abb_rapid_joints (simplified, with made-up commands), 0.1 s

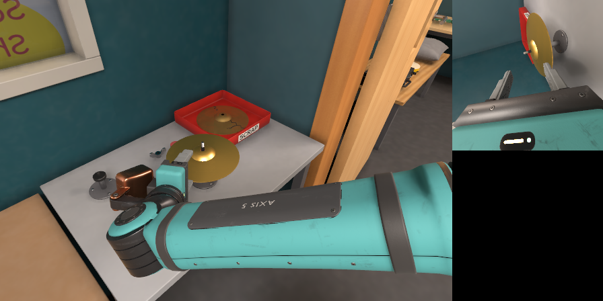R joints -11 -7 126 -79 76 26, 596 -115 166, 29 -92 -28, -9 26 -96, 64. Camera 329 242 587, 33 -69 -64, -89 -45 2
MoveAbsJ [-10.7,-6.8,125.7,-78.7,76.3,26.1], v10, fine, tool0;
g_MoveTo 63.9;

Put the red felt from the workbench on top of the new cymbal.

MoveAbsJ [-2.3,-9.1,117.5,-60.1,60.4,2.5], v800, fine, tool0;
